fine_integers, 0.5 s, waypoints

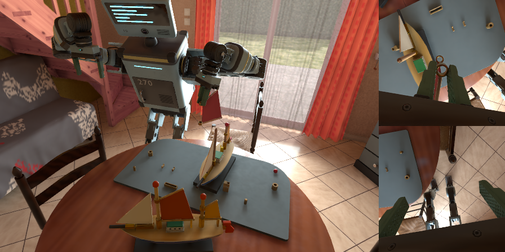R 476 -114 462, 0 0 -100, 0 -100 0, 110. L 420 384 379, 19 -17 -97, -66 -75 0, 18. Base. Camera 1269 603 779, -82 -26 -51, -31 95 1
47623,-11401,46192,-31408,-37,-29,11000,41985,38423,37923,28330,-10704,3671,1797,0,0,0

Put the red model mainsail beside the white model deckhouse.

47615,-11407,46187,-31411,-38,-25,11000,46413,46400,41650,30894,-2609,4023,113,1,-1,-1
